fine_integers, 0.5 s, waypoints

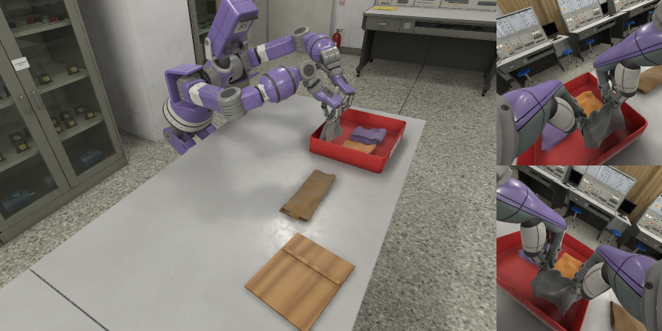R 659 -2 949, -1 15 -99, 99 14 1, 0, tips 16 36 125, 22 50 125, 4 51 126, -13 47 122. L 659 76 948, -4 -27 -96, -99 14 0, 0, tips 12 -39 124, 22 -50 126, 4 -50 126, -13 -46 122. Base. Camera 1045 -1104 1543, -48 66 -59, 82 56 -4
65870,-216,94921,-19871,-22792,-1627,0,1637,3594,12468,2239,4980,12547,427,5107,12577,-1257,4721,12160,65894,7579,94833,19124,-22052,2689,0,1229,-3935,12385,2168,-5033,12565,447,-5005,12617,-1270,-4648,12176,0,0,0

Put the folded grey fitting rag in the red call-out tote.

67940,-263,91445,-19860,-22787,-1609,0,1760,6302,11297,1880,3256,11710,443,4335,12157,-1255,4748,12157,67891,7652,91374,19127,-22091,2738,0,1803,-6394,11342,1911,-3242,11773,487,-4085,12102,-1270,-4722,12176,3,-7,0
